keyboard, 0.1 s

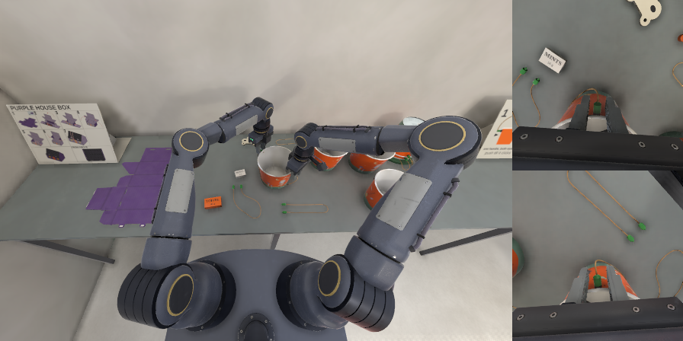R 168 640 433, 0 100 0, -70 0 -72, 26. L 21 640 577, 0 100 0, 69 0 72, 23. Base. Head 0 54. Camera 776, 0 81 58, 100 0 0

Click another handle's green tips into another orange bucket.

L> z7
